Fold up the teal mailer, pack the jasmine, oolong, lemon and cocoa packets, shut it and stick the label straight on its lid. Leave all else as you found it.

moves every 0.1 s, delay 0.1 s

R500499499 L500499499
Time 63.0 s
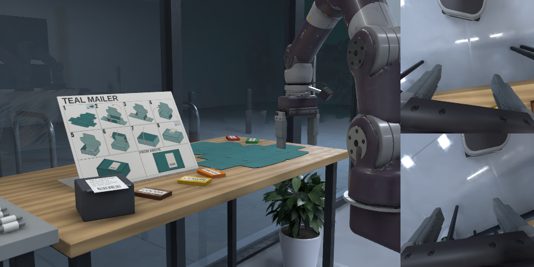C508 R637544535499600500410499456094e661454480 L564549511500600500411500455094e577459452

R500497499 L500497499
R500492499e500493500 L500493499e500493500
R500486499e500486500 L500486499e500486500
R500481499e500481500 L501480499e500481500
R501476499e501480499 L501476499e500479499
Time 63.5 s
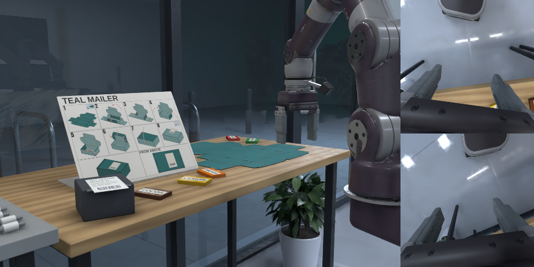C508 R637539535499600500410499456094e661449480 L564544511500600500411500455094e577454452

R501473499e501478498 L500474499e500478498
R500475499e500477499 L500476499e500478499
R500477499e500477500 L500476499e500477500
R500478499e500478500 L500477499e500478500
R500479499e500479500 L500479499e500480500
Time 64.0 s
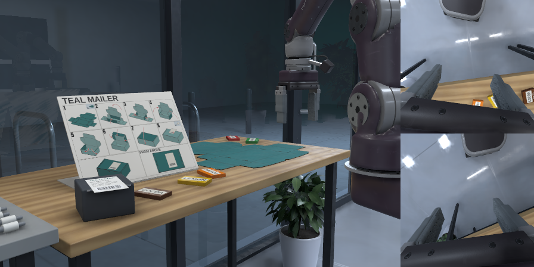C508 R637525535499600500410499456094e662437479 L564530511500600500411500455094e577441451

R500480499e500480500 L500480499e500480500
R500480499e500480500 L500479499e500480500
R500479499e500480500 L500479499e500480500
R500477499e500478500 L501478499e500479500
R501477499e500478500 L501477499e500478500
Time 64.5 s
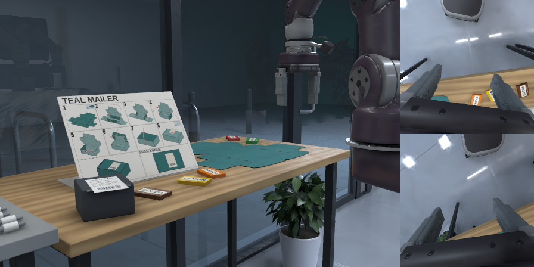C508 R637513535499600500410499456094e662425479 L564518511500600500411500455094e577430451

R501479499e500480500 L500479499e500479501
R500483499e499481501 L500483499e500481502
R500489499e499485502 L500489499e500485502
hold
hold
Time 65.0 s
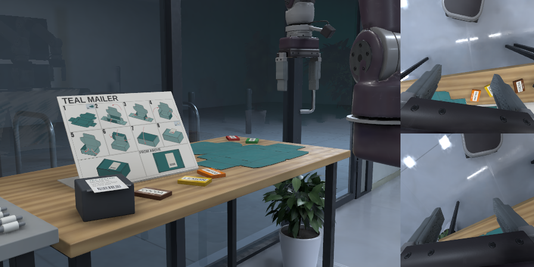C508 R637507535499600500410499456094e661416480 L564512511500600500411500455094e577421452

hold
hold
hold
hold
B504497502
B510492505
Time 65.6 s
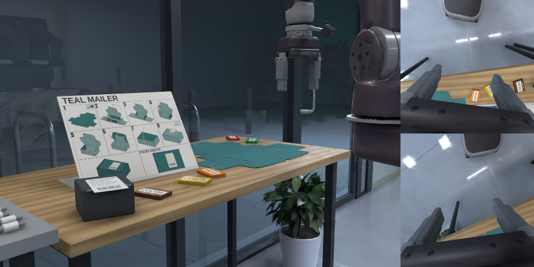C508 R637506535499600500410499456094e661417481 L564512511500600500411500455094e577421452

B516487508
B522481510
B528476513
B533472516
B538469519
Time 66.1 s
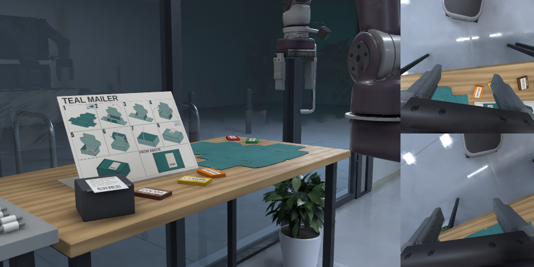C508 R636506555499600500413499451094e663417498 L565512527500600500413500451094e580421467

B543465521
B547462523
B550460524
B552458525
B554456526
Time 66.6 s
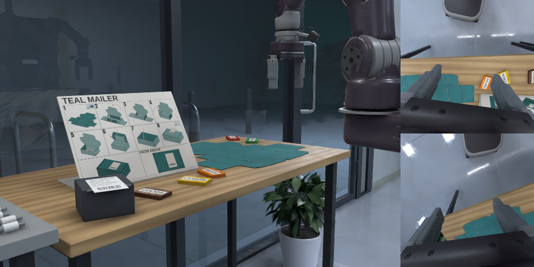C508 R631507589499600500418499443094e664417534 L563512555500600500418500443094e584421495

B554456526
B555456526
B553457525
B552458525
B550460524
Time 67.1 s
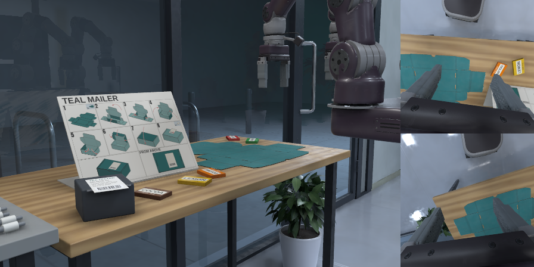C508 R623507626499600500423499436094e661417574 L558512585500600500424500435094e585421527

B546463522
B542465521
B537469519
B533473516
B528477513
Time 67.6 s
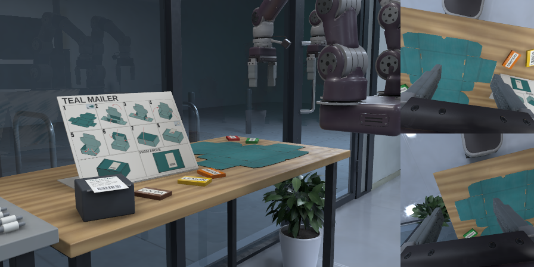C508 R615507651499600500428499430094e656417604 L554512606500600500429500430094e584421551

B522482510
L500499498 B515487508
B509493505
hold
hold
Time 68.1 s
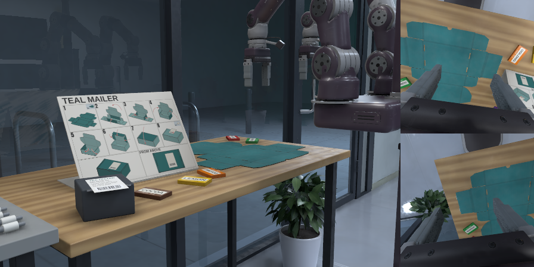C508 R613507658499600500430499429094e654417613 L552512612500600500430500428094e584421559

hold
hold
hold
R495508505500500500485 L493507502500500500485
R488516511501500499470 L485515503500500501470
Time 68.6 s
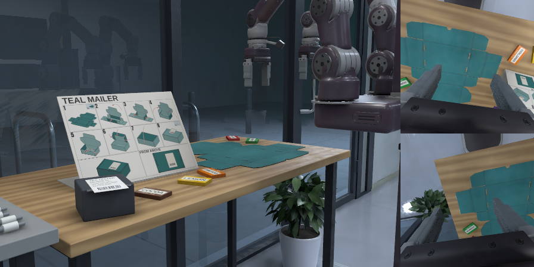C508 R612508659499600500430499429090e653417615 L551513612500600500430500428086e582422561

R480525518 L475524505499500501500
R475533522501500500486 L469530507499500501485
R473537525501499500500 L466534508
R474536525501499500485 L466534508500500501485
R475536524502500500500 L466533507
